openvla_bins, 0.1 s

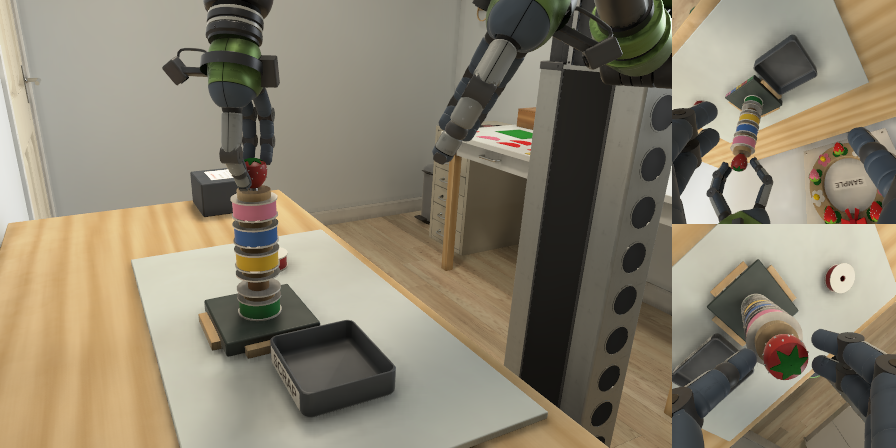R -104 -72 658, 4 81 59, 15 -59 80, 43, tips 0 -31 145, 12 30 147, -12 29 146. L 109 -84 497, -42 80 43, -29 33 -90, 103, tips 0 61 146, 12 -59 147, -12 -59 147. Base. Camera 388, 0 -94 -34

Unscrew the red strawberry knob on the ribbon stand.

128 129 128 129 131 128 87 128 128 128 128 128 128 128 128 128 128 128 128 128 128 128 210 128 128 128 128 128 128 128 128 128 128 128 128
